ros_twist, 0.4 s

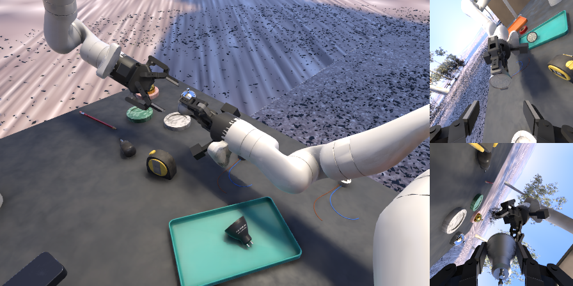R 491 52 139, 18 98 1, -48 8 87, 48. L 499 140 147, 20 -90 -38, -68 15 -72, 70. Camera 33 -312 516, 65 41 -64, 55 -84 2

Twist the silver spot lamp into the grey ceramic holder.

right_twist: {linear: {x: -0.002, y: 0.009, z: 0.002}, angular: {x: 0.04, y: -0.01, z: 0.02}}
right_gripper: {position: 0.039}
left_twist: {linear: {x: -0.007, y: -0.031, z: 0.000}, angular: {x: -0.01, y: 0.01, z: 0.00}}
left_gripper: {position: 0.070}
